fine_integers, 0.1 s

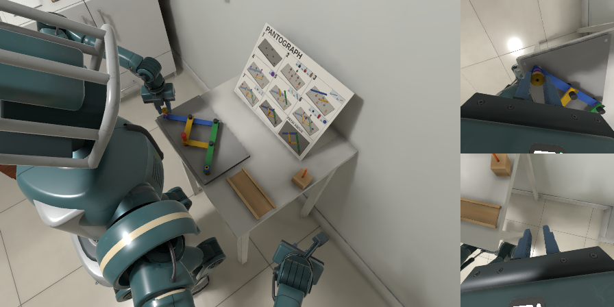R 343 -366 115, 46 20 -87, 42 -91 1, 24. L 284 326 66, 1 1 -100, 87 -49 0, 26. Base. Camera 119 -406 928, 26 43 -87, 82 -57 -4
34337,-36631,11518,-28683,-6329,-7716,2449,28370,32561,6603,-27088,-15810,-148,2565,0,0,0

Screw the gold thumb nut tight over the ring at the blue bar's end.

34318,-36625,11510,-28667,-6344,-7733,2449,28254,32494,6554,-27144,-15843,-57,1612,11,17,1
